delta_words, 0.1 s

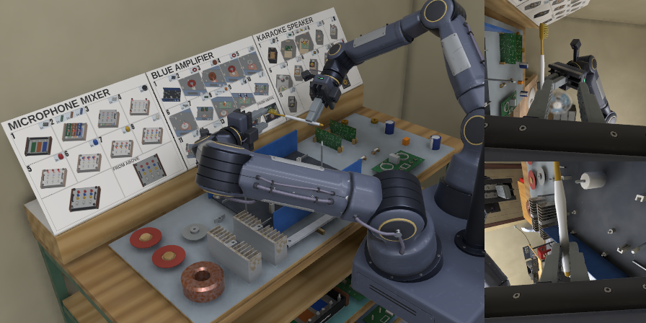R 155 690 1361, -48 57 -67, 33 82 46, 10. L 15 644 1294, 62 1 79, 0 -100 1, 32. Base. Camera 1730, -3 51 86, 100 6 0

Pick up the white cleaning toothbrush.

R left 36 up 21 near 19 tipnear 11 cw 12 tipleft 10 close 10 B500500500
